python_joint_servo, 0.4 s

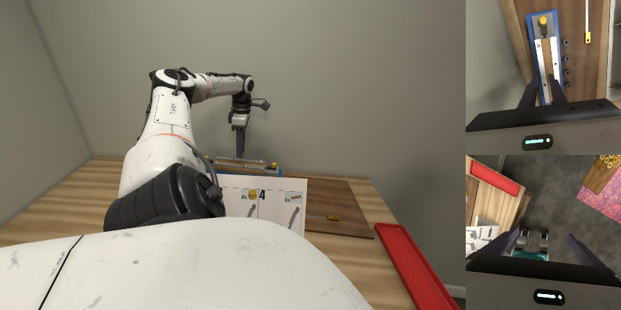R joints 127 15 -85 68 -60 115 -118, 435 -72 460, 0 0 -100, 0 -100 0, 128. L joints 30 100 -48 54 107 -82 115, 242 768 144, 0 0 -100, -36 -93 0, 30. Torso joints 395. Base. Head 80 32. Camera 86 88 566, 15 83 -53, 98 -18 0
right.servo_j([2.213, 0.255, -1.483, 1.189, -1.045, 2.005, -2.061])
right.gripper.move(0.128)
left.servo_j([0.532, 1.752, -0.842, 0.947, 1.875, -1.424, 2.009])
left.gripper.move(0.030)
torso.move(0.395)
base.move(0.000, 0.000, 0.000)
head.move(1.389, 0.560)

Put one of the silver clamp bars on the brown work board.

right.servo_j([2.213, 0.254, -1.483, 1.187, -1.045, 2.005, -2.061])
left.servo_j([0.533, 1.749, -0.873, 0.953, 1.890, -1.395, 2.008])
